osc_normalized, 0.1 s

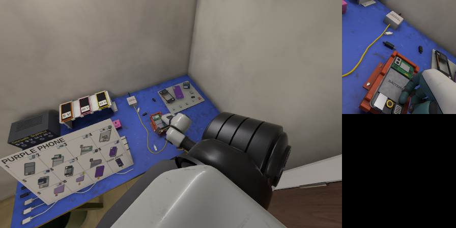R 316 -307 34, 3 8 -100, 94 -35 0, 10, tips 18 29 106, 18 65 108, 7 44 68, -10 42 58, -21 39 53. Base. Head -47 55. Camera 40 -57 717, 39 -42 -82, -73 -68 0

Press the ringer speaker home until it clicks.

[0.001, 0.001, 0.017, 0.000, 0.000, 0.000, 0.81, 0.000, 0.000, 0.000, 0.000, 0.000, 0.000, 0.000, 0.003, 0.012, 0.000, -0.003, 0.028, 0.002, 0.006, 0.016, 0.000, 0.000, 0.000, 0.000, 0.000]
